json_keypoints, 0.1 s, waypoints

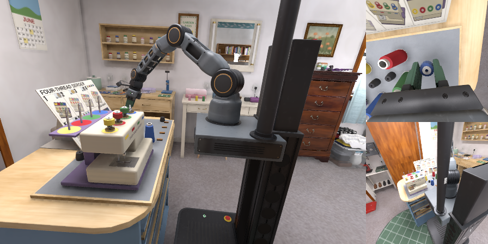R 592 -270 134, 33 3 -94, 11 -99 1, 28. Base. Camera 179 744 406, 7 -94 -33, -99 -10 5
{"arm": {"points": [552.9, -273.4, 247.3, 589.8, -246.0, 133.9, 594.9, -293.8, 134.2]}, "base": [0.0, 0.0, 0.000]}

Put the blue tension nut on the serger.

{"arm": {"points": [517.3, -192.4, 288.8, 549.4, -164.0, 175.3, 559.6, -198.4, 175.2]}, "base": [0.1, 0.0, -0.001]}
